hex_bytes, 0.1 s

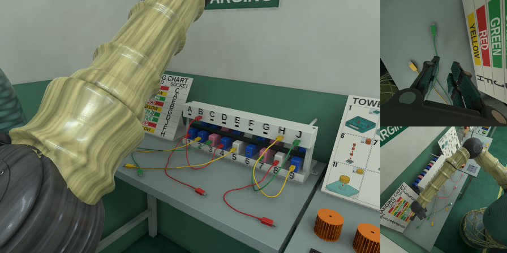R -241 345 1004, -2 100 6, 93 -1 35, 29. Base. Camera 435, 1 34 94, 100 -2 0

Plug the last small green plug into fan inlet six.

8CC76F88B8167FE774BCE800800800
